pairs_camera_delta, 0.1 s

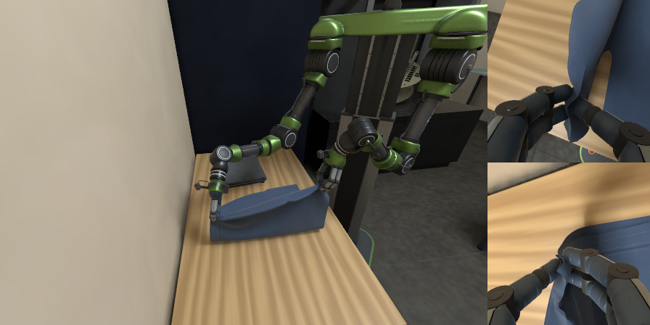R -115 210 860, -11 97 23, 0 -23 97, 0, tips 0 -13 145, 12 2 147, -12 2 147. L 297 91 825, -30 94 19, -32 -28 91, 0, tips 0 9 145, 12 -5 147, -12 -5 147. Base. Camera 761, -4 -86 -51

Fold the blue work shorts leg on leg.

R: position x=+0 y=+0 z=-1 rotation rx=+0.0 ry=+0.0 rz=+0.1 thumb thumb_x=+0 thumb_y=+21 thumb_z=-11 index index_x=+0 index_y=-18 index_z=-10 middle middle_x=+0 middle_y=-18 middle_z=-10 | L: position x=+0 y=+0 z=-2 thumb thumb_x=+0 thumb_y=-21 thumb_z=-12 index index_x=+0 index_y=+18 index_z=-10 middle middle_x=+0 middle_y=+17 middle_z=-8
